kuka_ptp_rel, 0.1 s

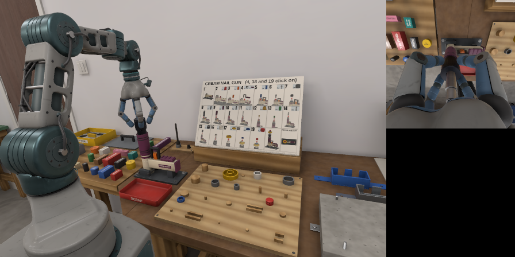R joints -59 57 18 87 0 76 143, 543 162 219, 0 0 -100, -77 -64 0, 47, tips 0 -32 157, 33 0 157, 0 33 157, -33 0 157. Torso joints 569. Base. Camera -156 -351 446, 88 37 -31, 35 -93 -11

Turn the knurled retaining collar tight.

PTP_REL {A1 0.96, A2 -1.30, A3 -0.63, A4 0.82, A5 0.15, A6 -0.24, A7 -10.97}
GRIP(50.2)
SET_middle({middle_x 0.0, middle_y 1.7, middle_z 0.1})
